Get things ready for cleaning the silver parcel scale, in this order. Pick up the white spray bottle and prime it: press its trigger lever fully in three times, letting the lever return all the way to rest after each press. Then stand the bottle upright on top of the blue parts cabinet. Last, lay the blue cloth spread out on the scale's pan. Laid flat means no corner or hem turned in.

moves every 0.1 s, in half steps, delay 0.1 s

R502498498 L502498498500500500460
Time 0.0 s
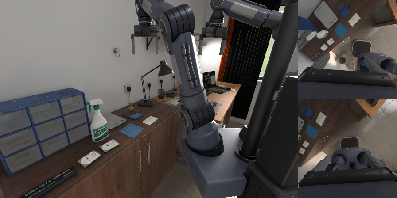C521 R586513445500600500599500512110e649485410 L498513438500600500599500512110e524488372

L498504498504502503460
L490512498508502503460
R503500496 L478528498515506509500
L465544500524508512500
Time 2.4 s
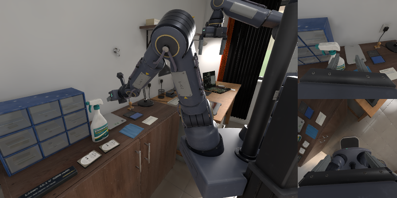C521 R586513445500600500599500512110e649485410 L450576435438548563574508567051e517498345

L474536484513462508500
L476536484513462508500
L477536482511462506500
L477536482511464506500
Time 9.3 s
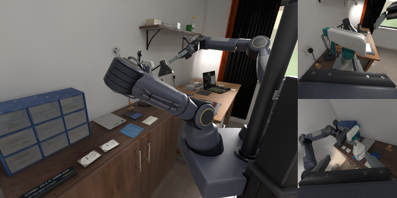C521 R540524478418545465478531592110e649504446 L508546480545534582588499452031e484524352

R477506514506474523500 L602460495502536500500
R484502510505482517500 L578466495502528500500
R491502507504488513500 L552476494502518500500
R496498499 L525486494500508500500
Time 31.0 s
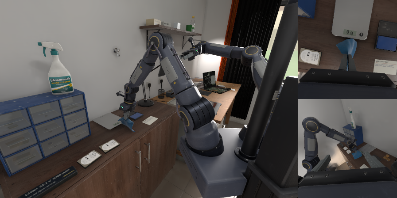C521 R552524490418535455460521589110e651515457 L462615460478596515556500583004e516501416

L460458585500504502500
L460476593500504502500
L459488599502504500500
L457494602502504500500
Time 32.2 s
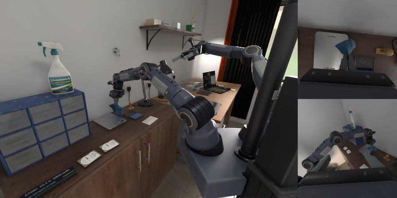C521 R552524490418535455460521589110e651515457 L436614503479596517561500579004e503536439

L459550441
L459550441
L459548441
L461544443
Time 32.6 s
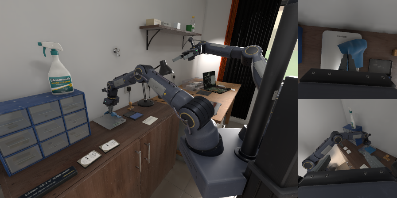C521 R552524490418535455460521589110e651515457 L427625491478596517561500579003e497538435

L464536447
L467534454
L474526463
L486518477
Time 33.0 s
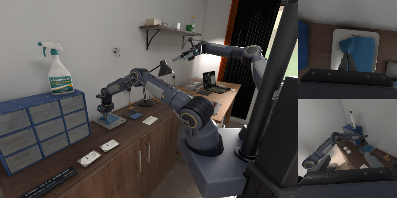C521 R552524490418535455460521589110e651515457 L419634480478596517561500579003e490543430

L494510487
hold
hold
hold
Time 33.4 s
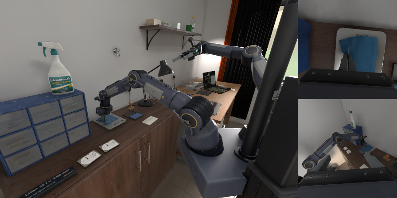C521 R552524490418535455460521589110e651515457 L418636479478596517561500579003e489544430

hold
hold
hold
hold
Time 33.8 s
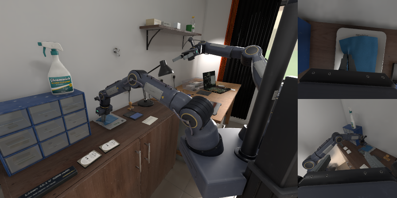C521 R552524490418535455460521589110e651515457 L418636479478596517561500579003e489544430

hold
hold
hold
hold
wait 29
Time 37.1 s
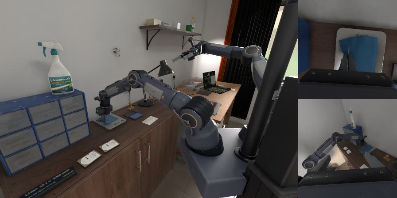C521 R552524490418535455460521589110e651515457 L418636479478596517561500579004e489544430

hold
hold
hold
hold
hold
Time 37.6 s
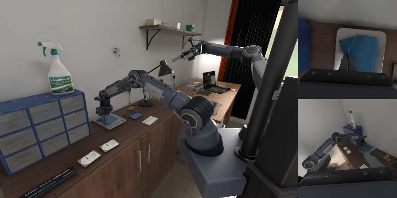C521 R552524490418535455460521589110e651515457 L418636479478596517561500579004e489544430

hold
hold
hold
hold
hold
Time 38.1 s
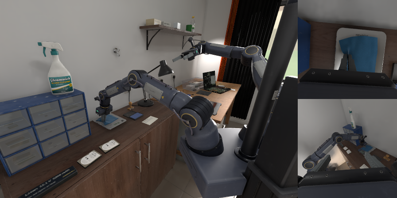C521 R552524490418535455460521589110e651515457 L418636479478596517561500579004e489544430

hold
hold
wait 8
L502498498500500500533
hold
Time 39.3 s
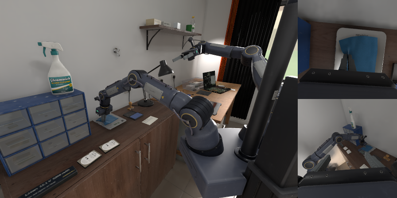C521 R552524490418535455460521589110e651515457 L418636479478596517561500579004e489544430

L502500498
hold
hold
hold
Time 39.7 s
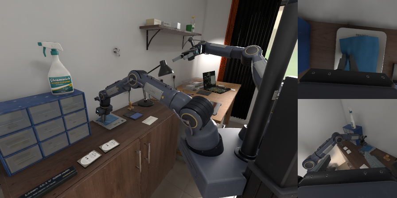C521 R552524490418535455460521589110e651515457 L418636479478596517561500579026e489544430

hold
hold
L502496498
L502488498
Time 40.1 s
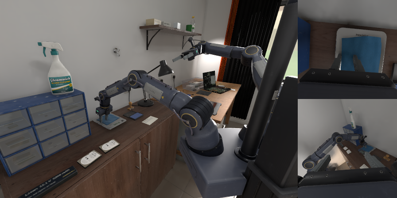C521 R552524490418535455460521589110e651515457 L418636479478596517561500579036e489544430

L502476498
L505452497
L511434492
L525418482
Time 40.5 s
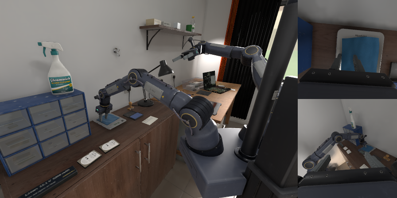C521 R552524491418535455460521589110e651515457 L418632478478596517561500579037e490541429

L537414472
L544414465
L545420463
L535440471
